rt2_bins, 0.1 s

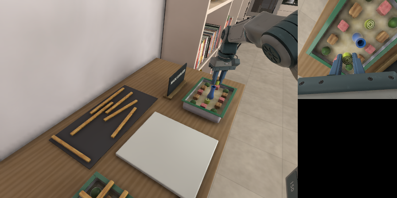R 504 -408 102, 0 0 -100, 77 64 0, 24. Base. Camera 458 387 537, 37 -70 -62, -87 -49 4

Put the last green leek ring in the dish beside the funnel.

0 128 128 123 128 128 128 204 128 128 128
